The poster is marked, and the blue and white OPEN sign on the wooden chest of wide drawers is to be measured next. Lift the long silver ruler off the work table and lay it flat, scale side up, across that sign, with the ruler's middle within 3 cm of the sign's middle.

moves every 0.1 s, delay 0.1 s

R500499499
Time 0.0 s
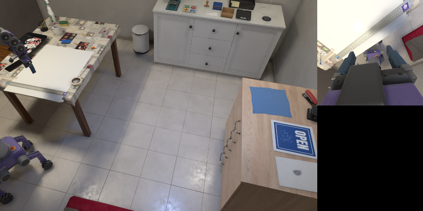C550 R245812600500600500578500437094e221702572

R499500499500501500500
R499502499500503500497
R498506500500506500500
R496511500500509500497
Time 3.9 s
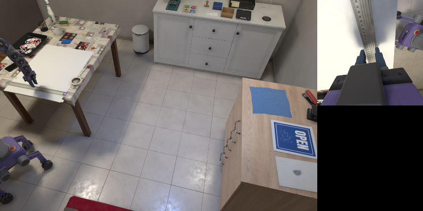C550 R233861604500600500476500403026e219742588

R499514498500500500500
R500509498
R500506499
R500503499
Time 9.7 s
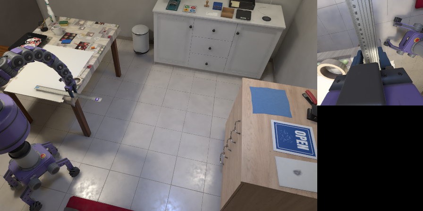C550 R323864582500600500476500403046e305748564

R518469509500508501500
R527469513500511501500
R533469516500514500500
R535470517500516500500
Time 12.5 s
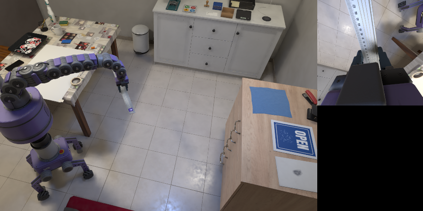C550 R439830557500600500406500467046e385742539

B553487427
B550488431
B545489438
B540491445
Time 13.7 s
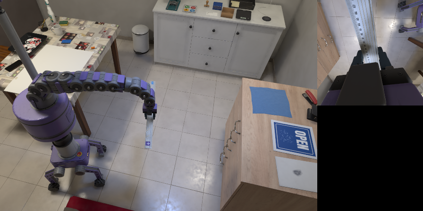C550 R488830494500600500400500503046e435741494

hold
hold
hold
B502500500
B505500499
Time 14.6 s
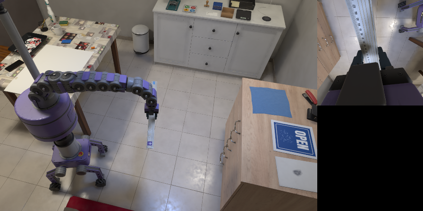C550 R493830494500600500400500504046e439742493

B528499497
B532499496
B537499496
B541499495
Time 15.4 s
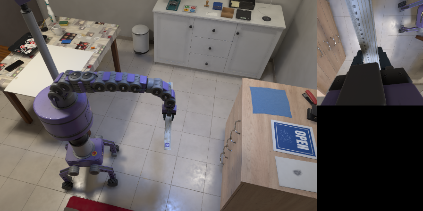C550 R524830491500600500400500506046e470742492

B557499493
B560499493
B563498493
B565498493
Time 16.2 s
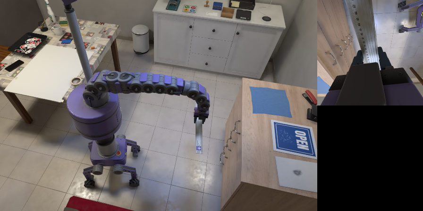C550 R578830485500600500401500511046e525742488

B572498491
B573498491
B574498492
B573498492
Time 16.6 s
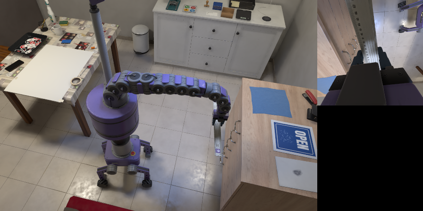C550 R610830480500600500401500513046e557742485

B573498491
B573499491
B572499492
B572498492
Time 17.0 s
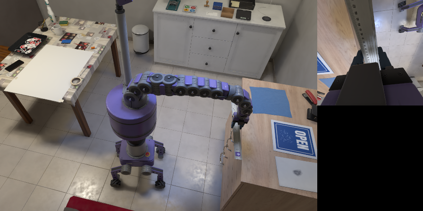C550 R642830474500600500401500516046e589742480

B570498492
B567498492
B566498492
B564499493
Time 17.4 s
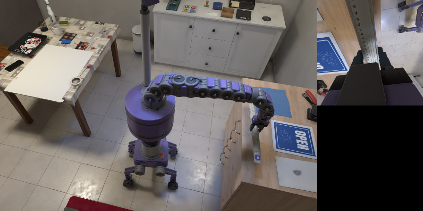C550 R673830468500600500402500518046e619742475

B562499493
B559499493
B556499493
B552499494
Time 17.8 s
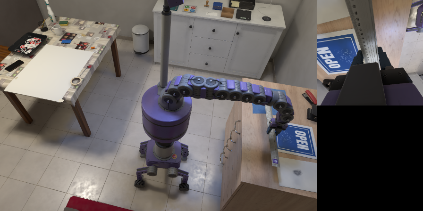C550 R700830462500600500402500521046e646741470

B550498494
B546498495
B542499495
B538500495
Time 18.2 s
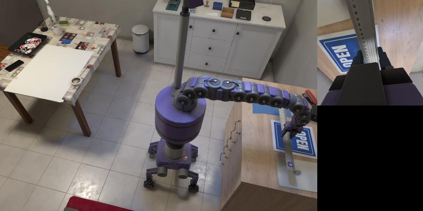C550 R721830456500600500403500522046e668742466

B535500496
B530499497
B526499497
B522499497
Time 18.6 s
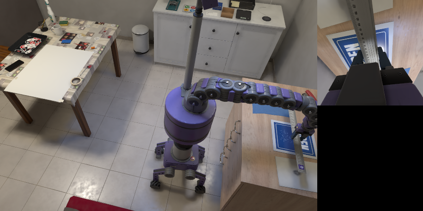C550 R736830452500600500403500524046e683742462

B517500498
B512500499
B508500499
B504500499
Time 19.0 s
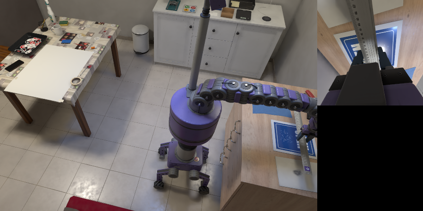C550 R744830450500600500403500524046e691742461

hold
hold
hold
hold
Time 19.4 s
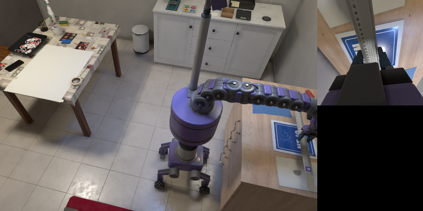C550 R745830449500600500403500524046e692742460

R499503502
R499510504
R501520506
R502528508
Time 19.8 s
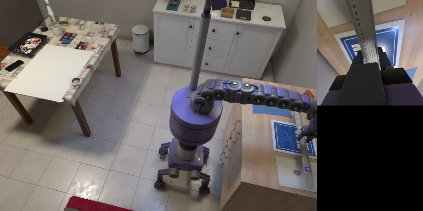C550 R745833450500600500403500524046e692744461

R501534510
R500535510
R501530508
R501523505
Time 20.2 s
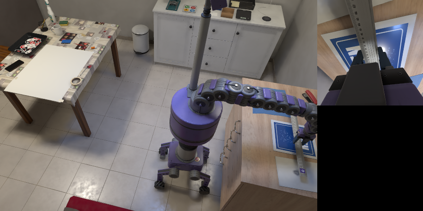C550 R746848454500600500403500524046e694757463

R499517503
R498511501500499500500
R498506501
R499503501
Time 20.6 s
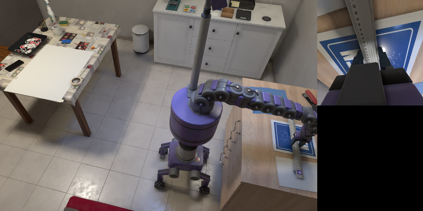C550 R746857455500600500403500524046e694766464

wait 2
R499498500
hold
R499497500
R499498500500500500514
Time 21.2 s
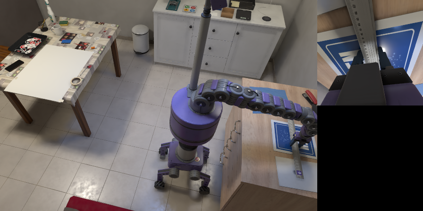C550 R746858455500600500403500524046e694767464

hold
hold
hold
R499497501
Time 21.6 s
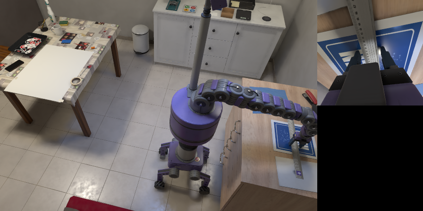C550 R746858455500600500403500524060e694767464

R499494501
R498488500
R495478500
R492468501
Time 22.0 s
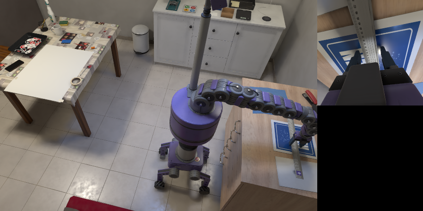C550 R746855455500600500403500524060e694764464

R488460503
R484456504
R481457504
R483461504
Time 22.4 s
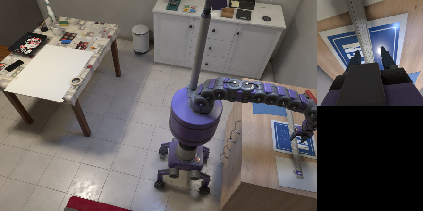C550 R741840456500600500403500524060e692743465

R488470503
R493480502
R495491501
hold
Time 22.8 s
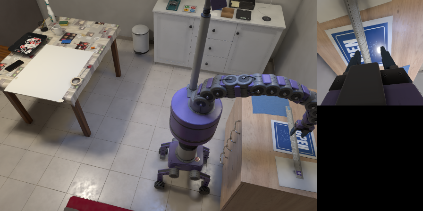C550 R735827458500600500403500523060e688729467

hold
hold
hold
hold
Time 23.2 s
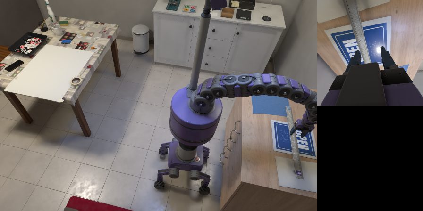C550 R735826458500600500403500523060e688728467

hold
hold
hold
hold
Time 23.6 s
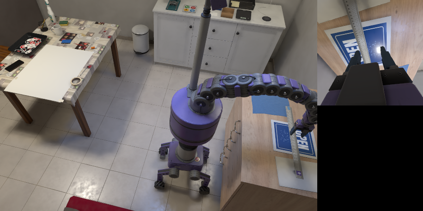C550 R735826458500600500403500523060e688728467

done
